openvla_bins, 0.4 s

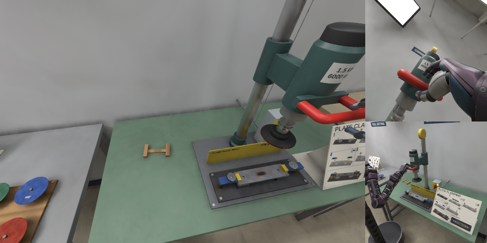R 366 -5 307, -37 -25 90, -8 -95 -30, 40, tips 13 14 104, 20 67 105, 5 67 105, -8 34 55, -18 33 50. Base. Camera 669, 0 -73 -69

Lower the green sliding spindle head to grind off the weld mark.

126 126 135 128 128 128 84 128 126 129 129 125 128 128 124 129 129 128 130 128 128 130 128 128 128
